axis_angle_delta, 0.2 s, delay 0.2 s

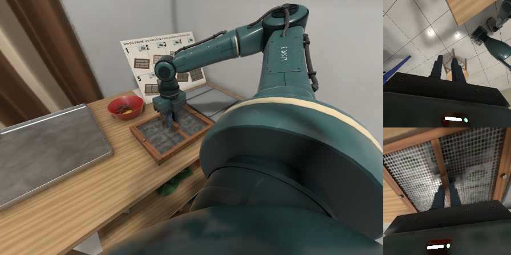R 381 -387 48, 0 1 -100, -24 -97 -1, 13. L 385 321 112, -1 0 -100, -88 -48 1, 22. Base. Head -56 42. Camera 76 -69 411, 42 -62 -67, -83 -56 0

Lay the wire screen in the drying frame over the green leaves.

right position: 0.0 0.0 -0.7; gripper: 0.0
left position: 0.0 0.0 0.0
base: 0.0 0.0 0.0
